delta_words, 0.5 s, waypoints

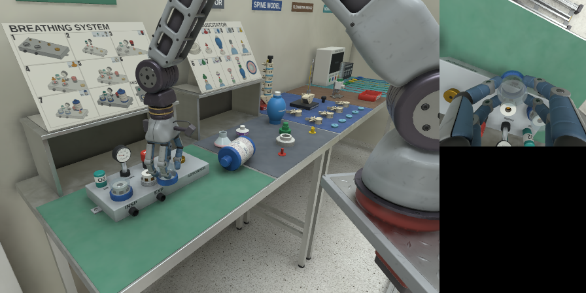R -145 366 648, 0 100 0, -32 0 -95, 33, tips 19 -24 146, 18 24 146, -18 25 146, -18 -26 147. Base. Camera 472, 0 42 91, 100 0 0

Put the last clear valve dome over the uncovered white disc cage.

R left 55 up 17 away 29 ccw 33 close 15t499509497i500485495m500484495r500518495 B500500500
